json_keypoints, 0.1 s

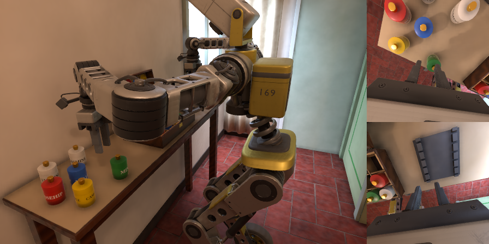R 345 -302 142, 0 0 -100, -1 -100 0, 34. L 339 378 122, 0 0 -100, 25 -97 0, 34. Base. Camera -134 808 436, 41 -83 -39, -90 -43 -3
{"right": {"points": [344.8, -302.0, 262.5, 345.0, -275.2, 142.5, 344.3, -329.0, 142.5]}, "left": {"points": [339.7, 378.3, 242.2, 346.2, 351.7, 122.3, 332.5, 403.8, 122.1]}, "base": [0.0, 0.0, 0.000]}

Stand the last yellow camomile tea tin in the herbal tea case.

{"right": {"points": [344.8, -301.9, 262.5, 345.0, -275.2, 142.5, 344.2, -329.0, 142.5]}, "left": {"points": [334.2, 430.3, 235.7, 342.0, 405.0, 115.6, 326.1, 456.5, 115.8]}, "base": [-0.2, 0.0, 0.000]}
